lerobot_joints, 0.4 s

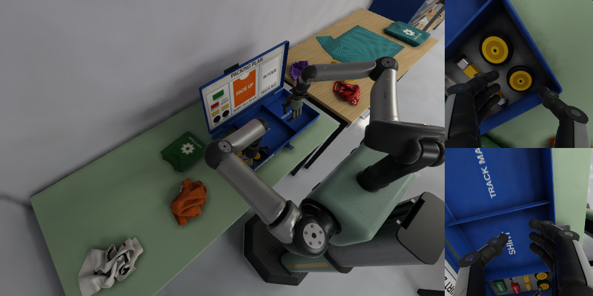R joints 124 51 -130 106 -73 17 -33, 509 -339 150, -1 0 -100, -99 13 1, 34, tips 0 -27 145, 23 25 147, 0 25 147, -23 25 147. L joints 104 13 -113 104 -67 8 141, 467 21 71, 0 0 -100, -77 64 0, 63, tips 0 42 145, 23 -41 147, 0 -39 146, -23 -39 147. Torso joints 702. Base. Camera 170 489 1053, 39 -35 -85, -64 -77 3
{"right_j1.pos": 124.0, "right_j2.pos": 51.1, "right_j3.pos": -130.2, "right_j4.pos": 105.8, "right_j5.pos": -72.9, "right_j6.pos": 16.6, "right_j7.pos": -32.6, "right_grip.pos": 27, "right_thumb_x.pos": 0.0, "right_thumb_y.pos": -26.8, "right_thumb_z.pos": 144.9, "right_index_x.pos": 23.0, "right_index_y.pos": 25.1, "right_index_z.pos": 146.7, "right_middle_x.pos": 0.0, "right_middle_y.pos": 24.8, "right_middle_z.pos": 146.5, "right_ring_x.pos": -23.0, "right_ring_y.pos": 24.7, "right_ring_z.pos": 146.7, "left_j1.pos": 103.6, "left_j2.pos": 12.5, "left_j3.pos": -113.1, "left_j4.pos": 104.3, "left_j5.pos": -67.1, "left_j6.pos": 7.6, "left_j7.pos": 141.0, "left_grip.pos": 50, "left_thumb_x.pos": 0.0, "left_thumb_y.pos": 41.8, "left_thumb_z.pos": 145.0, "left_index_x.pos": 23.0, "left_index_y.pos": -40.9, "left_index_z.pos": 146.7, "left_middle_x.pos": 0.0, "left_middle_y.pos": -39.0, "left_middle_z.pos": 146.4, "left_ring_x.pos": -23.0, "left_ring_y.pos": -39.2, "left_ring_z.pos": 146.7, "t1.pos": 701.7, "forward.pos": 0.0, "left.pos": 0.0, "turn_left.pos": 0.0}

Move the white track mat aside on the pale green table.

{"right_j1.pos": 124.0, "right_j2.pos": 51.1, "right_j3.pos": -130.2, "right_j4.pos": 105.8, "right_j5.pos": -72.9, "right_j6.pos": 16.6, "right_j7.pos": -32.6, "right_grip.pos": 27, "right_thumb_x.pos": 0.0, "right_thumb_y.pos": -26.3, "right_thumb_z.pos": 145.1, "right_index_x.pos": 23.0, "right_index_y.pos": 25.0, "right_index_z.pos": 146.7, "right_middle_x.pos": 0.0, "right_middle_y.pos": 24.2, "right_middle_z.pos": 146.5, "right_ring_x.pos": -23.0, "right_ring_y.pos": 24.1, "right_ring_z.pos": 146.6, "left_j1.pos": 108.9, "left_j2.pos": 13.4, "left_j3.pos": -109.0, "left_j4.pos": 103.6, "left_j5.pos": -71.6, "left_j6.pos": 14.3, "left_j7.pos": 139.7, "left_grip.pos": 49, "left_thumb_x.pos": 0.0, "left_thumb_y.pos": 40.7, "left_thumb_z.pos": 145.0, "left_index_x.pos": 23.0, "left_index_y.pos": -39.4, "left_index_z.pos": 146.8, "left_middle_x.pos": 0.0, "left_middle_y.pos": -39.9, "left_middle_z.pos": 146.4, "left_ring_x.pos": -23.0, "left_ring_y.pos": -39.6, "left_ring_z.pos": 146.7, "t1.pos": 701.7, "forward.pos": -0.1, "left.pos": 0.1, "turn_left.pos": 0.0}
